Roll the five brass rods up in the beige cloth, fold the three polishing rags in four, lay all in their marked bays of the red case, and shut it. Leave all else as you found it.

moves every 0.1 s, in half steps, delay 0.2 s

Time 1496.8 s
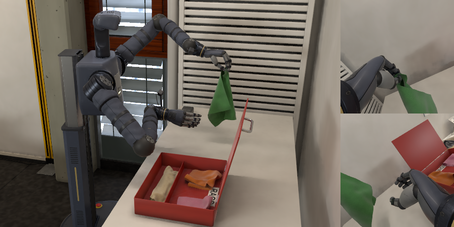C522 R531685699591524533538480410040t515519624i521574625m504574625r487575622l472577609e471690628 L569635728551583477418555516000t515457623i520446626m504447625r488453622l473450609e485591811

R497496499502496499500e484510493 L497500499500518500500
R497494499502494499500e481512490 L496498500499524498500
R495496499502494499500e482510489 L496498500499526498500
R496496498502494499500e484506488 L496500500500526500500
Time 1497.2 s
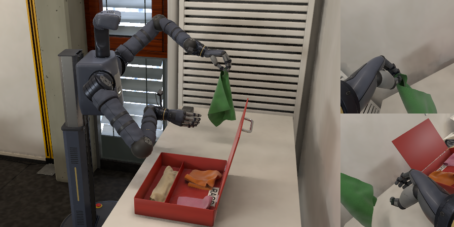C522 R530685699590524535540480411040t515519624i521574625m504574625r487575622l472577609e469691628 L568635727549583472420555524000t515457623i520446626m504447625r488453622l473450609e484592814

R496496498502494499500e482506489 L496500498499524503500
R496496498502494499500e482508489 L496500498500524500500
R495496499502494499500e482508489 L495500499500526500500
R496496498500494500500e482506489 L495500499500526500500
